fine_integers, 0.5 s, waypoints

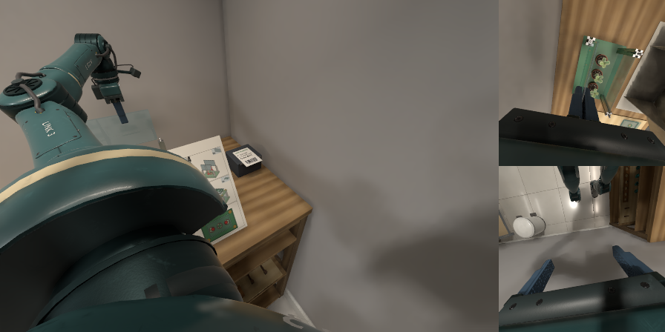R 329 -125 383, 0 0 -100, 0 100 0, 110. L 107 807 261, -1 2 -100, -7 -100 -2, 2. Base. Head 53 38. Camera 82 69 536, 47 62 -62, 80 -61 0
32927,-12532,38319,-1,-31414,-5,11000,10692,80713,26145,-31238,1167,209,233,0,0,0,9199,6707

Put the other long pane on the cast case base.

32915,-12553,38319,-2,-31416,-7,11000,10748,80698,24857,-31219,1181,223,33,-6,2,0,9191,6704
